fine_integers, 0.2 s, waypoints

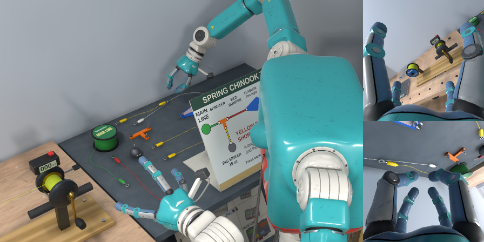R 387 -593 111, 54 23 -81, 66 49 57, 26, tips 0 -20 123, 20 0 123, 0 20 123, -20 0 123. L 393 322 431, 66 -75 -7, -74 -67 5, 126, tips 0 73 123, 73 0 123, 0 -73 123, -73 0 123. Base. Camera 278 1261 1258, 4 -82 -57, -100 -3 -3
38661,-59287,11091,12540,23597,6656,2629,0,-2012,12319,1958,0,12263,0,1956,12322,-2019,0,12288,39342,32215,43113,17959,-7577,16381,12610,0,7272,12312,7281,0,12308,0,-7281,12307,-7281,0,12308,0,0,0

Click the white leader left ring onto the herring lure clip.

43794,-58192,12166,15444,20361,8343,2626,0,-2011,12323,2005,0,12264,0,1946,12325,-2034,0,12290,39339,32221,43114,17961,-7575,16377,12610,0,7274,12311,7282,0,12307,0,-7282,12307,-7282,0,12307,18,-1,-1
